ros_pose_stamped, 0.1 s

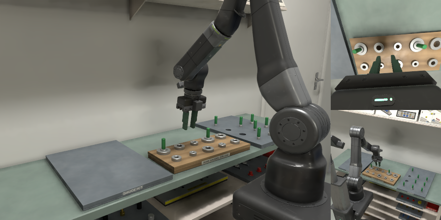R 491 -33 123, 14 -1 -99, -9 -100 0, 29. Base. Camera -213 694 420, 74 -64 -23, -65 -76 0
pose: {position: {x: 0.4907, y: -0.0328, z: 0.1227}, orientation: {x: 0.997, y: -0.046, z: 0.068, w: 0.002}}
gripper: {position: 0.0291}
base: {forward: 0.0000, left: 0.0000, turn_left: 0.000}

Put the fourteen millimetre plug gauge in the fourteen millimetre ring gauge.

pose: {position: {x: 0.4733, y: -0.0864, z: 0.1222}, orientation: {x: 0.997, y: -0.047, z: 0.068, w: 0.004}}
